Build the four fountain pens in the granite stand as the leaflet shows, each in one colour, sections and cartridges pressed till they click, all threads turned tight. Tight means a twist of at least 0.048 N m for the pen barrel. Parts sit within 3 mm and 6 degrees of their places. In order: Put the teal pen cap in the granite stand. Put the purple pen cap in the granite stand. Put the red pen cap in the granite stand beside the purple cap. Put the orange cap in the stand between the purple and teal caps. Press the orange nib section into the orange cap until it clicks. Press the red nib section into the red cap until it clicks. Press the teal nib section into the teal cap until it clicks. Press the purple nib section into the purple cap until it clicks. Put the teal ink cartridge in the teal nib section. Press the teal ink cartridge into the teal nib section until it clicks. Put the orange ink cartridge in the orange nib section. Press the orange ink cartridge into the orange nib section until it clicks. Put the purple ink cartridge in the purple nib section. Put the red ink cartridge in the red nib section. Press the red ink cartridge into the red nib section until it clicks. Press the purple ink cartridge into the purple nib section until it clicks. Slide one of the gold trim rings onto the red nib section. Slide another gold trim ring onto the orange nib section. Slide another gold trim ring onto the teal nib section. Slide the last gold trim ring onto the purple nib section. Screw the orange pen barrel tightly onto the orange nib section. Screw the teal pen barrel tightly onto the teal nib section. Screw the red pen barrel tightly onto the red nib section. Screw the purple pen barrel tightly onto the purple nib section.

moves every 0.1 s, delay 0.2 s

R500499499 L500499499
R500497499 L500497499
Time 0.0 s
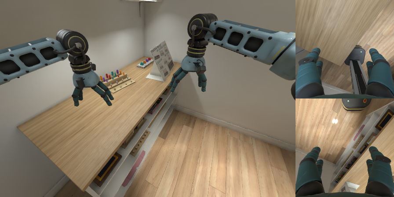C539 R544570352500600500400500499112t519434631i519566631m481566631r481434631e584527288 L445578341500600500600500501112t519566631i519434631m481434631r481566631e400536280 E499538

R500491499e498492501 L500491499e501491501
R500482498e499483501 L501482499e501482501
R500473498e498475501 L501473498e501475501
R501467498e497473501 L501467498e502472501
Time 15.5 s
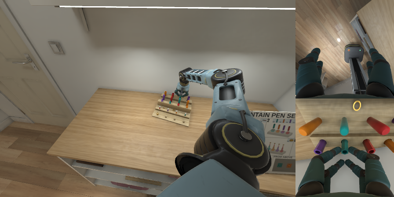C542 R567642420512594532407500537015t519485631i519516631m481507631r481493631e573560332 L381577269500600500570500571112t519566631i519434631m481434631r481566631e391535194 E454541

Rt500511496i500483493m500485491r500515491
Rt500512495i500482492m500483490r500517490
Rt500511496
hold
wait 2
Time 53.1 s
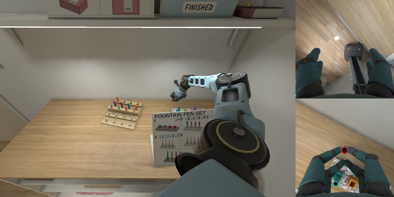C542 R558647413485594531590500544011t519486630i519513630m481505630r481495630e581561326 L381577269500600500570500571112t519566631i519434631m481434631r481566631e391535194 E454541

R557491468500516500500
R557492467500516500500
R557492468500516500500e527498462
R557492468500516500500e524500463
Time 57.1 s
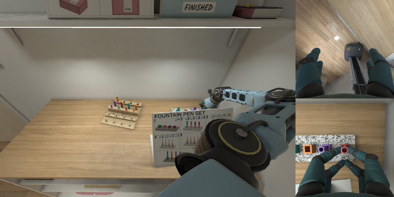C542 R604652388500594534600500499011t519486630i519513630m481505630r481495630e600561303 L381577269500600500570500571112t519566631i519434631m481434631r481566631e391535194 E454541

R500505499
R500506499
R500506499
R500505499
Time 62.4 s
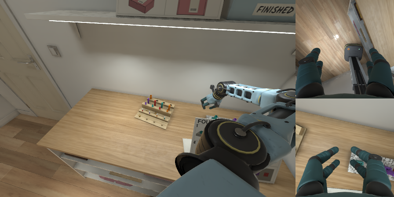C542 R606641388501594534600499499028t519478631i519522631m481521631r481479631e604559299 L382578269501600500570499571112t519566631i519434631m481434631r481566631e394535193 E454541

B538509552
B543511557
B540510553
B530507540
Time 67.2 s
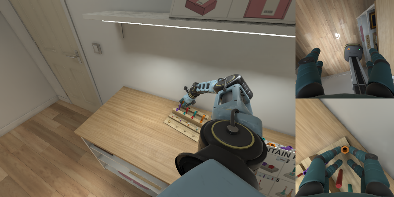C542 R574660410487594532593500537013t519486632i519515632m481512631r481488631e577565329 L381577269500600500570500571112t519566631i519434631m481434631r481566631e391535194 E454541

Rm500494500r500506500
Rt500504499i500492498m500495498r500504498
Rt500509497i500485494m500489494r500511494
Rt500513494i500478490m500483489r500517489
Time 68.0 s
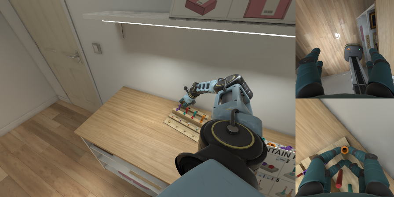C542 R574660410487594532593500537010t519487630i519513631m481505630r481495630e577565329 L381577269500600500570500571112t519566631i519434631m481434631r481566631e391535194 E454541

R499487498
R499474498
R499460495
R498455490
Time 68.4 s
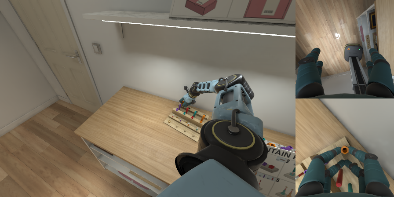C542 R574657410487594532593500537010t519487630i519513631m481505630r481495630e579564327 L381577269500600500570500571112t519566631i519434631m481434631r481566631e391535194 E454541

R496462482
R495474476
R496486480
Re507496494
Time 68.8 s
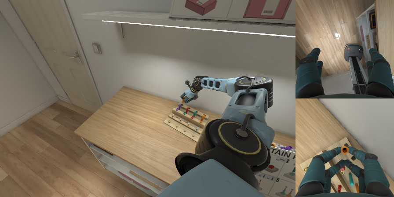C542 R573644404488594532593500537010t519487630i519513631m481505630r481495630e590561318 L381577269500600500570500571112t519566631i519434631m481434631r481566631e391535194 E454541

hold
R499500498
hold
hold
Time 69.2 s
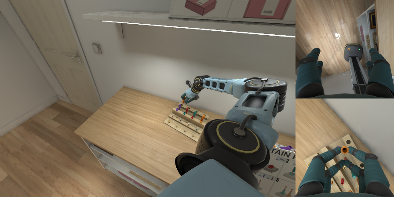C542 R572643403488594532593500537010t519487630i519513631m481505630r481495630e592560316 L381577269500600500570500571112t519566631i519434631m481434631r481566631e391535194 E454541

B499500499
B494500489
B485499472
B475498454
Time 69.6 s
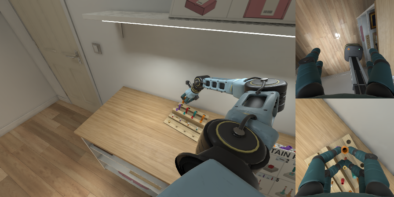C542 R572643402488594532593500537010t519487630i519513631m481505630r481495630e592560315 L381578269500600500570500571112t519566631i519434631m481434631r481566631e392535194 E454541

B469498444
B468499443
B472499450
R496498499 B480499464
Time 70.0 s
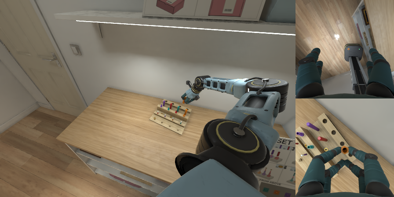C542 R572643402487594532593500537010t519487630i519513631m481505630r481495630e587560318 L381577269500600500570500571112t519566631i519434631m481434631r481566631e389535192 E454541

B490499482
B495497487
B492491475
B485485457
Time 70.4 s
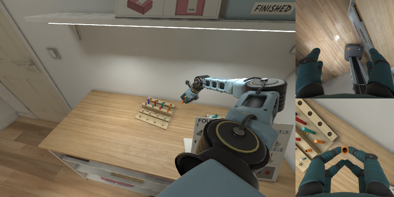C542 R572643403488594532593500537010t519487630i519513631m481505630r481495630e591560317 L381578269500600500570500571112t519566631i519434631m481434631r481566631e392535194 E454541

B479481445
B477480442
B479482447
B484487461
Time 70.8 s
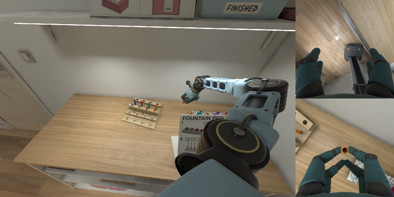C542 R573643402487594532593500537010t519487630i519513631m481505630r481495630e592560315 L382577269500600500570500571112t519566631i519434631m481434631r481566631e391535193 E454541

B492494480
hold
hold
hold
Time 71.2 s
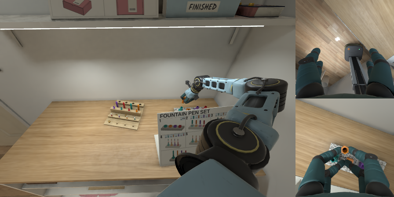C542 R571643402487594532593500537010t519487630i519513631m481505630r481495630e590560316 L380577269500600500570500571112t519566631i519434631m481434631r481566631e390535194 E454541

hold
hold
hold
hold
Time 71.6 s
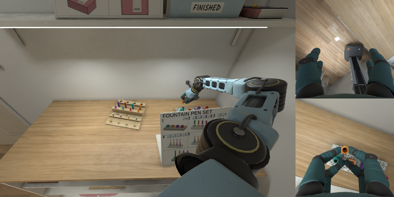C542 R572643402487594532593500537010t519487630i519513631m481505630r481495630e592560316 L381577269500600500570500571112t519566631i519434631m481434631r481566631e391535194 E454541

hold
R504497491500506500500
R512497483500513500500
R521500471500522500500
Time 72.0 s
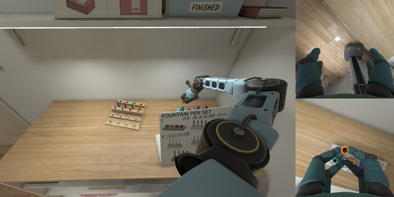C542 R573643402488594532594500535010t519487630i519513631m481505630r481495630e592560315 L381577269500600500570500571112t519566631i519434631m481434631r481566631e391535194 E454541

R524506464500527500500
R520515469500523500500
R512520481500514500500
R504516492500506500500
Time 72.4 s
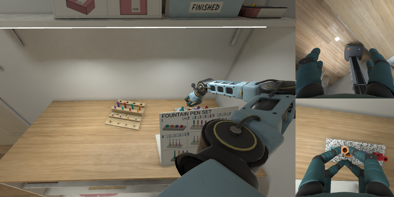C542 R580645392497594534600500509010t519487630i519513631m481505630r481495630e597557308 L381577269500600500570500571112t519566631i519434631m481434631r481566631e391535194 E454541

R501509497 L500500500
hold
hold
hold
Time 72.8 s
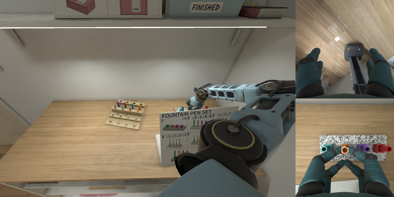C542 R581650390499594534600500503010t519487630i519513631m481505630r481495630e597557308 L381577269500600500570500571112t519566631i519434631m481434631r481566631e391535194 E454541

hold
R501499499502501501500
R501500499503502502500
R502500499503502502500
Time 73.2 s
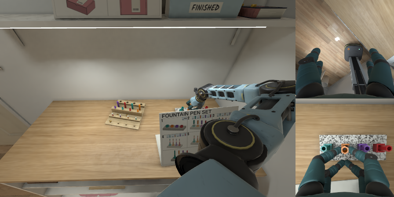C542 R581649390499594535600500503010t519487630i519513631m481505630r481495630e597557308 L381577269500600500570500571112t519566631i519434631m481434631r481566631e391535194 E454541

R501500499
R501500499
R500501499
R500501499
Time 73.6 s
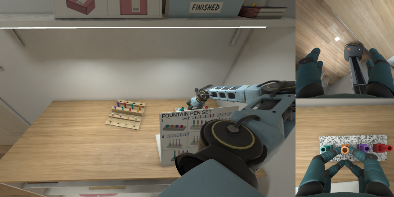C542 R581650390498593537600502501010t519487630i519513631m481505630r481495630e598557307 L381577269500600500570500571112t519566631i519434631m481434631r481566631e391535194 E454541

R500501499
R499500499
hold
R499499498
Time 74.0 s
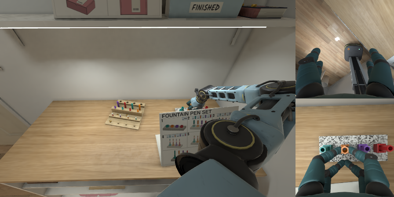C542 R581651390498593537600502501010t519487630i519513631m481505630r481495630e597557308 L381577269500600500570500571112t519566631i519434631m481434631r481566631e391535194 E454541

R500499498
R501500498e502503499
hold
hold
R501499499
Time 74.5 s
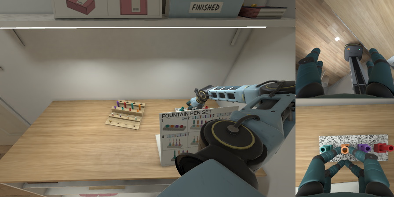C542 R581651390498593537600502501010t519487630i519513631m481505630r481495630e598557307 L381577269500600500570500571112t519566631i519434631m481434631r481566631e391535194 E454541

R500500499
R500501499
R500502499
R500504499
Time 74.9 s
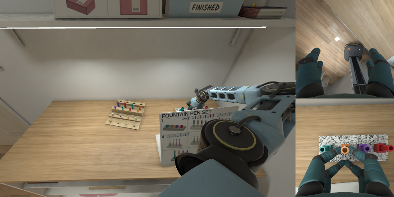C542 R581651390498593537600502501010t519487630i519513631m481505630r481495630e598558307 L381577269500600500570500571112t519566631i519434631m481434631r481566631e391535194 E454541

R500506499
R499508499
R500499499
Rt500511496i500478490
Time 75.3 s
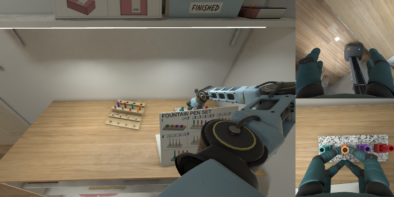C542 R582652391498592538600502501010t519488630i519514631m481505630r481495630e597558308 L381577270500600500570500571112t519566631i519434631m481434631r481566631e391535195 E454541

hold
hold
hold
hold
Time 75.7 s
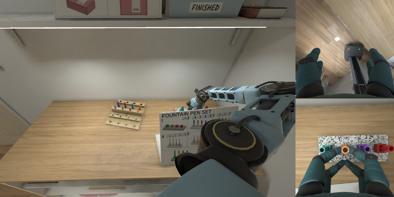C542 R582651390498593537600502501010t519487630i519514631m481505630r481495630e598557308 L381577270500600500570500571112t519566631i519434631m481434631r481566631e391535194 E454541

R499497498
R499494498
hold
hold
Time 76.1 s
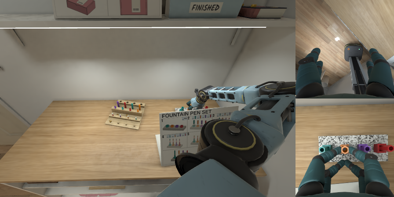C542 R581651390498593537600502501010t519487630i519513631m481505630r481495630e598557307 L381577269500600500570500571112t519566631i519434631m481434631r481566631e391535194 E454541

hold
hold
hold
hold
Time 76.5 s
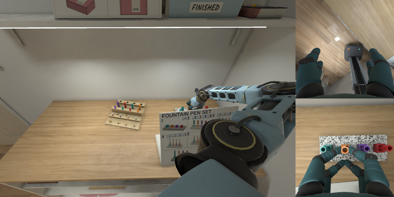C542 R581650390498593537600502501010t519487630i519513631m481505630r481495630e598557307 L381577269500600500570500571112t519566631i519434631m481434631r481566631e391535194 E454541

R500499499
R500500499500499500500
hold
R500501499
R500501500
R500501500
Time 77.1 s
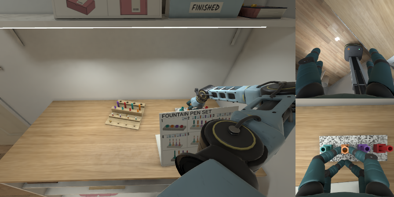C542 R581650390498593537600502502010t519487630i519513631m481505630r481495630e598557307 L381577269500600500570500571112t519566631i519434631m481434631r481566631e391535194 E454541

hold
R499500498
hold
hold
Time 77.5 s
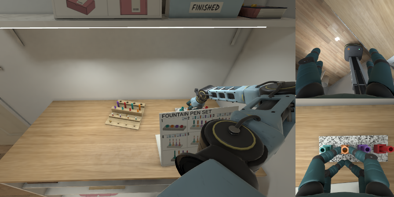C542 R581651390498593537600502502010t519487630i519513631m481505630r481495630e597557308 L381577269500600500570500571112t519566631i519434631m481434631r481566631e391535194 E454541

R501499498
hold
hold
R500500499
hold
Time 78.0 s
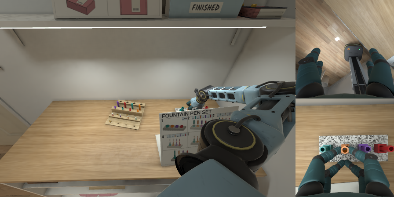C542 R581651390498593537600502502010t519487630i519513631m481505630r481495630e598557307 L381577269500600500570500571112t519566631i519434631m481434631r481566631e391535194 E454541

R500501499
R500502499
R500504499500499500500
R499506499
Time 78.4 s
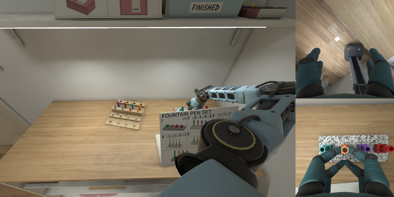C542 R582651391498593537600502502010t519487630i519513631m481505630r481495630e598557308 L381577270500600500570500571112t519566631i519434631m481434631r481566631e391535195 E454541

R500499499500500500500
hold
hold
hold
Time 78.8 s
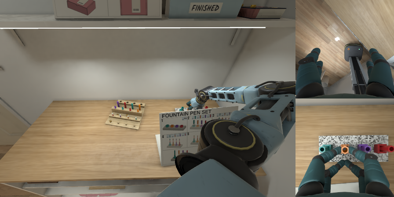C542 R582651391497593538600502502010t519487630i519513631m481505630r481495630e598557308 L381577270500600500570500571112t519566631i519434631m481434631r481566631e391535195 E454541

hold
hold
R499497498
R499494499
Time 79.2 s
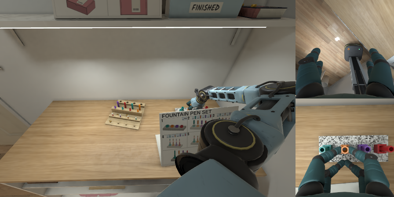C542 R582651390497593538600502502010t519487630i519513631m481505630r481495630e598557308 L381577269500600500570500571112t519566631i519434631m481434631r481566631e391535195 E454541

R500494499
Ri501478490
Ri501478490
Ri501479490
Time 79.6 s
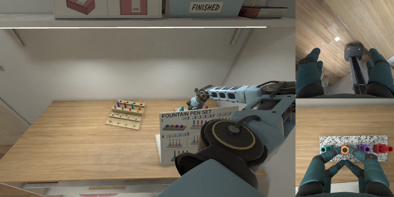C542 R581650390497593537600502502010t519487630i519513631m481505630r481495630e598557307 L381577269500600500570500571112t519566631i519434631m481434631r481566631e391535194 E454541

Ri501479490
Ri501479490
R500499499500499500500i501479490
R499500498i502479490
R499501498500499500500i502479490
R500501498i502479490
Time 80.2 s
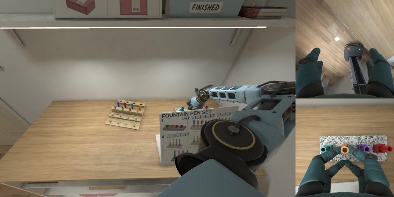C542 R581650390497593537600502503010t519487630i519513631m481505630r481495630e598557307 L381577269500600500570500571112t519566631i519434631m481434631r481566631e391535194 E454541

R500501499i502479490
Ri502479490
Ri502479490
R500500499i502479490
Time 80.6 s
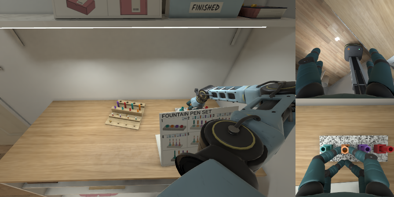C542 R581651390497593537600502503010t519487630i519513631m481505630r481495630e598557307 L381577269500600500570500571112t519566631i519434631m481434631r481566631e391535194 E454541

R500500498i502479490
Ri502479490
Ri502479490
R501500498i502479490
Ri502479490
R501500499t499512495i502479490
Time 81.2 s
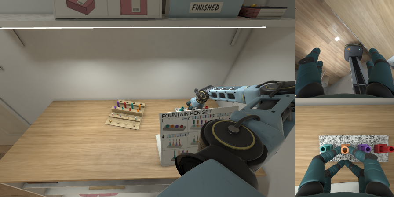C542 R581651390497593537600502503010t519487630i519513631m481505630r481495630e598557307 L381577269500600500570500571112t519566631i519434631m481434631r481566631e391535194 E454541

Ri502479490
R499501499i502479490
R499502499i502478490
R500504499i502478490
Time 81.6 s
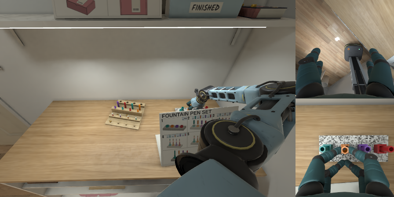C542 R582651390497593537600502503010t518487630i519513631m481505630r481495630e598557308 L381577269500600500570500571112t519566631i519434631m481434631r481566631e391535194 E454541

R500506499i502478490
R500499499i502478490
Ri502478490
Ri502478489
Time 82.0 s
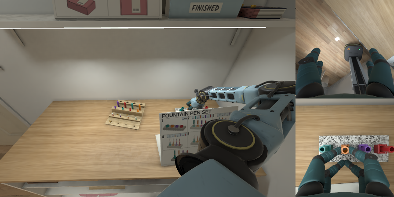C542 R582651391497593538600502503010t518487630i519513632m481505630r481495630e597557309 L381577270500600500570500571112t519566631i519434631m481434631r481566631e391535195 E454541

Ri502478489
Ri502478489
Ri502478489
R500499498i502478489
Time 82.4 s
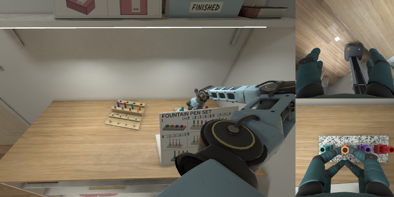C542 R581651390497593537600502503010t518487630i519513632m481505630r481495630e597557308 L381577269500600500570500571112t519566631i519434631m481434631r481566631e391535194 E454541

R500496499i501478489
R500493499i501478489
Ri501478489
Ri501478489
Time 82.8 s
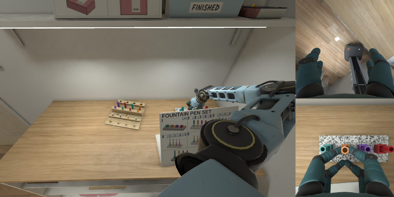C542 R581650390497593537600502503010t518487630i519513631m481505630r481495630e598557307 L381577269500600500570500571112t519566631i519434631m481434631r481566631e391535194 E454541

hold
hold
hold
R500499499500502500500
R499500499500504500500
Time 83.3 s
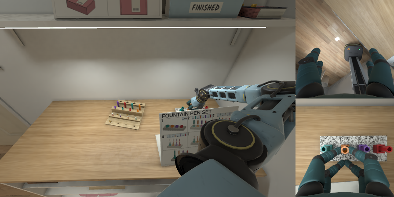C542 R581650390497593537600502503010t518487630i519513631m481505630r481495630e598557307 L381577269500600500570500571112t519566631i519434631m481434631r481566631e391535194 E454541

R499501499500504500500
R499501499500503500500
hold
R500501499
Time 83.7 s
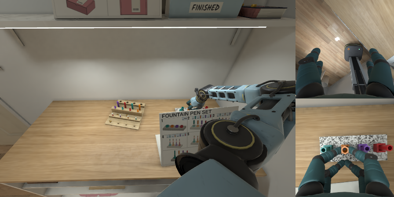C542 R581650390499593537600502499010t518487630i519513631m481505630r481495630e597557308 L381577269500600500570500571112t519566631i519434631m481434631r481566631e391535194 E454541

hold
R500501499
hold
R499500499
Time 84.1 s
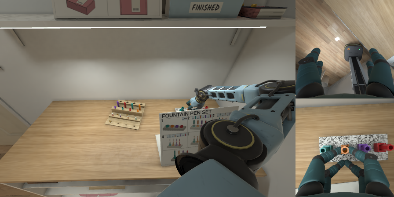C542 R581651390499593537600502499010t518487630i519513631m481505630r481495630e597557308 L381577269500600500570500571112t519566631i519434631m481434631r481566631e391535194 E454541

R499500498
hold
R501499497
hold
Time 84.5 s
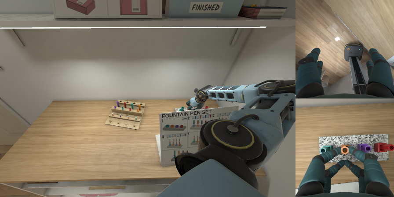C542 R581651390499593537600502499010t518487630i519513631m481505630r481495630e597557308 L381577269500600500570500571112t519566631i519434631m481434631r481566631e391535194 E454541

R501500499
hold
hold
R500501499
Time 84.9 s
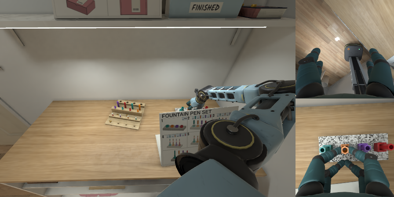C542 R581651390499593537600502499010t518487630i519513631m481505630r481495630e597557308 L381577269500600500570500571112t519566631i519434631m481434631r481566631e391535194 E454541

R500502499
R500504499
R500505499
R500499499
hold
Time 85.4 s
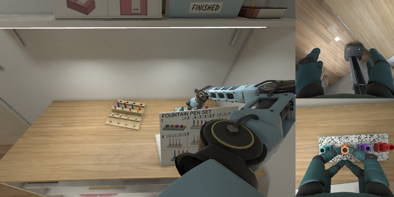C542 R581651391499593538600502499010t518487630i519513631m481505630r481495630e597557309 L381577270500600500570500571112t519566631i519434631m481434631r481566631e391535195 E454541

hold
hold
hold
hold
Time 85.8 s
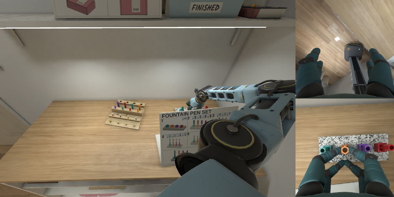C542 R581651391499593537600502499010t518487630i519513631m481505630r481495630e597557308 L381577270500600500570500571112t519566631i519434631m481434631r481566631e391535194 E454541

R500497499
R500494499
R500494499
hold
